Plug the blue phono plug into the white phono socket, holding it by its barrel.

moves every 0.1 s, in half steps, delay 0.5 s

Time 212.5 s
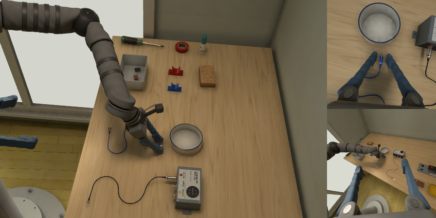C549 R429674385572550548553505416124e359690289 L510776442550587501502500400028e443696513

L500504500500500500491
L500504500500500500491
L500504500500500500491
hold
L500504500500500500495
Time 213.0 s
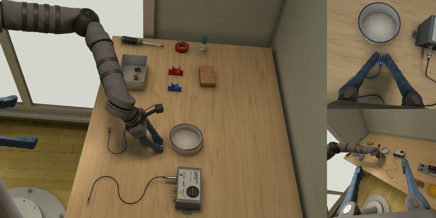C549 R429674385572550548553505416124e359690289 L510776442550586501502500400018e443696513

L500504500500500500495
L500502500500500502495
L500494502
L500478500
L500452492
L500426473500502500500
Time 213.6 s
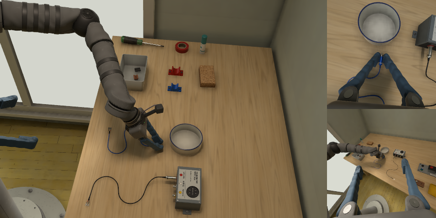C549 R429674385572550548553505416124e359690289 L510776442550586501502500400009e443696513

L502426448500504500500
L502446419500506500500
L504474401500506500500e519476415
L503490388500506500500e518478399
L502496387500506498500e513486396
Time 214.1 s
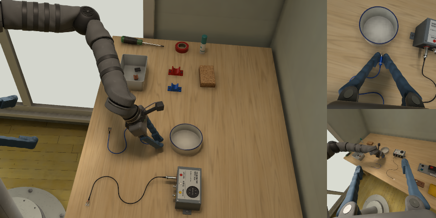C549 R429674385572550548553505416124e360690289 L510771441550587501502500400009e443694513

L502498387500506498500
L506504394500506498500
L510514403500506500500
L513526425
L518538453
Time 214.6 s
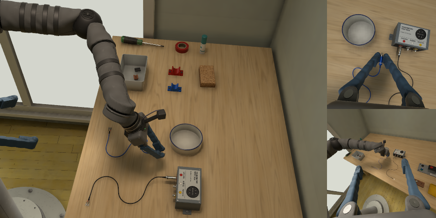C549 R429674385572551548553505416124e360690289 L511762421550587499497500400009e447687500

L517540477
L515532492
L510520498
hold
hold
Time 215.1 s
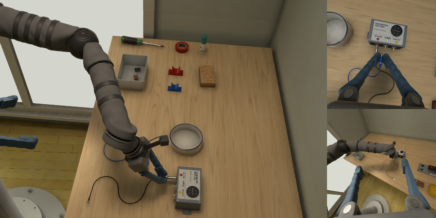C549 R429674385572551548553505416124e360690289 L514765400549587497494501400009e447689477

hold
L502500500
L504500499500502500500
L506500499
L508500498
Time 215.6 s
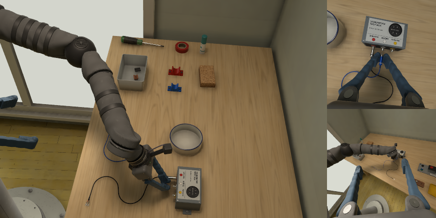C549 R429674385572550548553505416124e360690289 L516770398550587497493500400009e445694471

L508500498
L508500498
L508500500
L508500500
hold
hold
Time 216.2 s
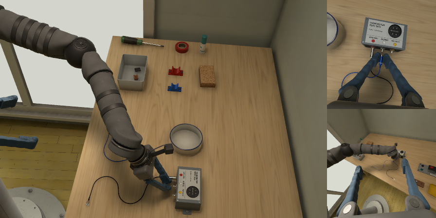C549 R429674385572551548553505416124e359690289 L517771398550587496492500400009e445694471

hold
L504500501
L508500500
L510500500
L513498501
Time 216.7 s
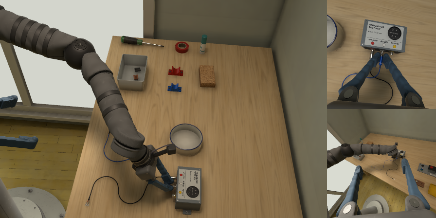C549 R429674385572550548553505416124e359690289 L519771398550587496492500400009e445694470

L513498501
L513498501500500498510
L511500502500500498506
hold
L506500501
L498500499500500498500
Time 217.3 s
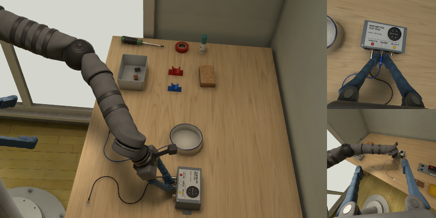C549 R429674385572550548553505416124e360690289 L519771398549587496493500400009e444694469

L484504500499500488500e506494519
L468510503499500480500e510488533
L455516502498500474500e510484535
L453516503496498474500e507482523
L466512502497498480500e505482511
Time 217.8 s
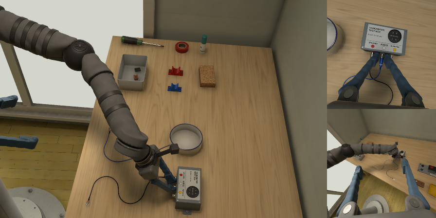C549 R429674385572550548553505416124e360690289 L521770398550587496493500400015e444694468

L480506503e502486501
L494502501e501490498
L498502500500500500500
hold
L500500500500500500485
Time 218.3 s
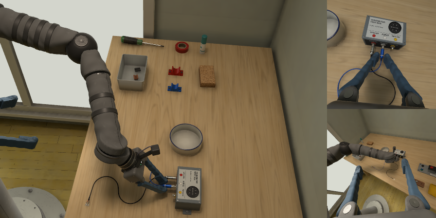C549 R429674385572550548554505416124e359690289 L513773398563577495493500400015e446692474

hold
L500500500
hold
L502500500
L506498501
L511498502e501490494
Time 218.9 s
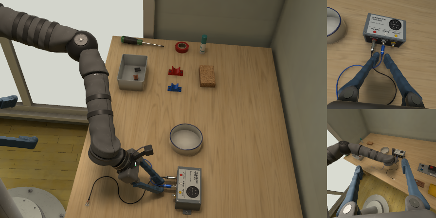C549 R429674385572550548553505416124e359690289 L512773398566575495493500400015e446690474

L516498500e500486492
L521496501e500484490
L527496502
L533494503
L533494503
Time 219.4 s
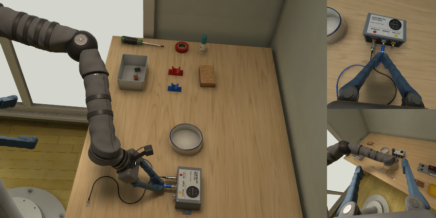C549 R429674385572550548553505416124e359690289 L512773398565575496493500400003e446690474

L533496503500500498510
L530496503
hold
hold
hold
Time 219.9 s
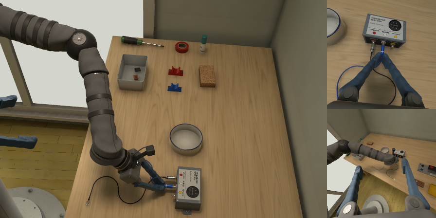C549 R428674385572550548553505416124e359690289 L513773398565576495493500400003e446688472

L503498497
L507498496
L507498494
hold
hold
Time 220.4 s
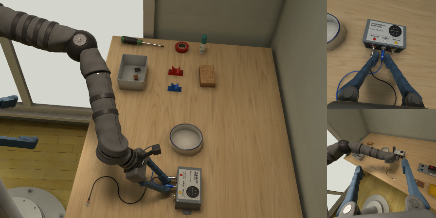C549 R429674385572550548553505416124e360690289 L517773398565576495493500400016e446688472

L500500500500500500484
hold
hold
hold
hold
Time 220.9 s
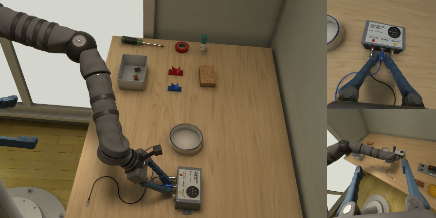C549 R429674385572550548553505416124e359690289 L518772398565575495493500400016e446688471

hold
hold
L496500499
L494500499
hold
hold
L492500500500500500510
L492500500500500500507
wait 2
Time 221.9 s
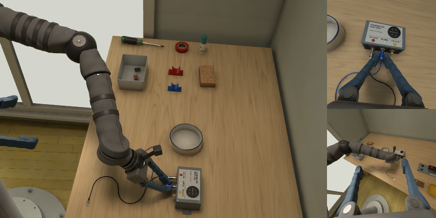C549 R429674385572551548553505416124e359690289 L518772398566575495493500400009e446688471

hold
L498488500500500502500
L492470500501500506540
L480448503502500518540
L466434504502500528540
L454426505502500534540
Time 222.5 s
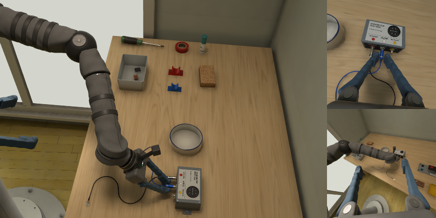C549 R429674385572550548553505416124e359690289 L517772398566575495493500400016e446688471

L447430502502500536540
L453444503503500530523
L468462503503500522500
L482480502501500514500
hold
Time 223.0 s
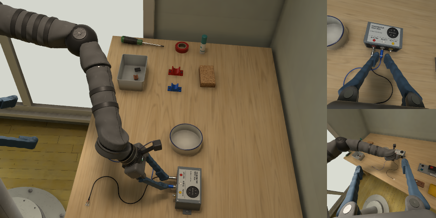C549 R429674385572550548553505416124e359690289 L514765398559581496493500400017e447682473

hold
hold
hold
hold
hold
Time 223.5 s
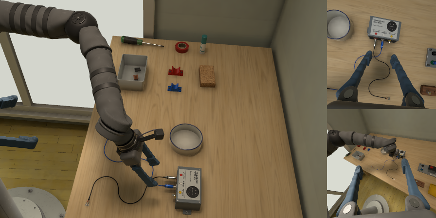C549 R429674385572550548553505416124e359690289 L505753399542591497493500400060e448673476

hold
hold
hold
hold
hold
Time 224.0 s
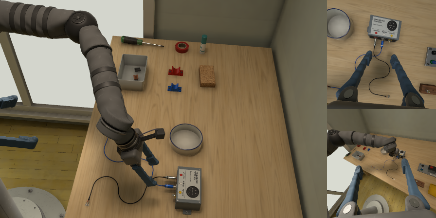C549 R429674385572550548553505416124e359690289 L505753399540591497493500400060e448673475

hold
hold
hold
hold
hold
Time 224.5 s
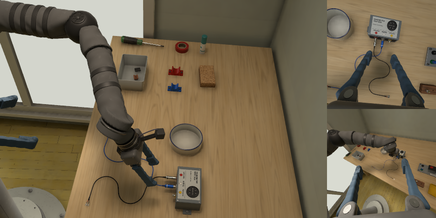C549 R429674385572550548553505416124e360690289 L505753399540591497493500400060e448673475

done
